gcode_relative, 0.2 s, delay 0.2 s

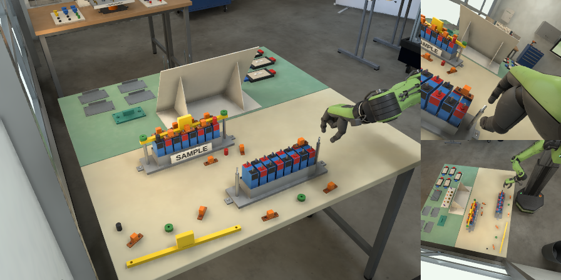R 384 -478 171, 10 -20 -97, 2 -98 21, 17, tips 15 25 124, 15 69 126, 6 43 74, -10 40 66. Base. Camera 1097 239 879, -32 -73 -60, -90 42 -4

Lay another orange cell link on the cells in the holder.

G91 G1 X0.0 Y0.0 Z0.0 A0.0 B0.0 C0.0 S16.2
M100 (base) -23.0 -0.7 4.0
